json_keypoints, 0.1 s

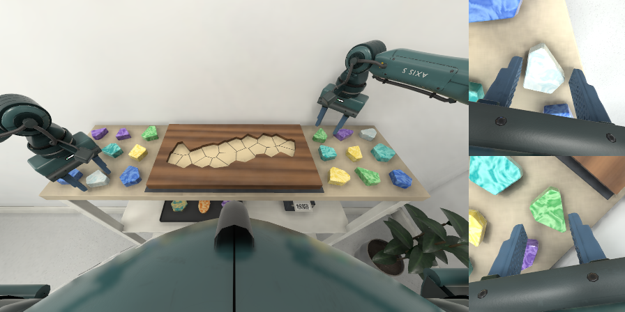R 543 -305 56, 1 0 -100, 66 75 1, 49. L 362 382 26, 1 1 -100, -83 56 0, 55. Base. Head 0 50. Camera 106 0 423, 64 0 -77, 0 -100 0
{"right": {"points": [541.9, -305.2, 176.4, 520.1, -330.7, 56.2, 565.6, -279.4, 56.6]}, "left": {"points": [361.4, 381.3, 145.7, 331.1, 403.2, 25.7, 393.3, 361.3, 25.8]}, "base": [0.0, 0.0, 0.000], "head": [-0.001, 0.872]}

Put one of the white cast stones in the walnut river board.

{"left": {"points": [361.3, 381.3, 145.9, 337.7, 398.7, 25.9, 386.6, 365.8, 26.0]}, "base": [-0.2, 0.0, 0.000]}
